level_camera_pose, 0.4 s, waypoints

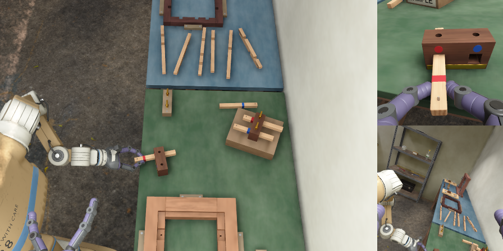R -240 869 311, -5 10 99, 94 -34 8, 126, tips 0 -74 146, 0 74 147. L -141 1469 738, 85 48 21, 24 0 -97, 10, tips 0 12 146, 0 -15 146. Base. Camera 1495, 3 85 52, 100 -3 0
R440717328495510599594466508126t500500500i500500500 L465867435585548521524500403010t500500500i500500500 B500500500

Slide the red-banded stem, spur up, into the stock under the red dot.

L472867436585548522525500403000t500479490i500537477
